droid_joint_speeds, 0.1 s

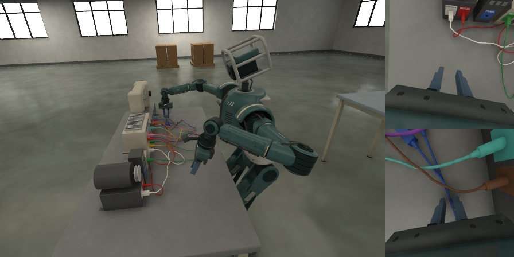R joints 95 66 -107 61 -79 80 -89, 487 -547 18, 1 5 -100, 99 -13 0, 20. L joints 74 97 -57 131 -86 82 25, 356 370 158, 37 -7 -93, -18 -98 0, 29. Torso joints 344. Base. Camera 417 1030 672, -8 -89 -45, -99 11 -3

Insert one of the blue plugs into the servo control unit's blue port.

[-0.05, -0.02, -0.01, -0.03, 0.00, -0.05, -0.01, 0.83, 0.00, -0.02, 0.01, 0.00, -0.01, 0.01, 0.01, 0.73, 0.000, 0.000, 0.000, 0.00]
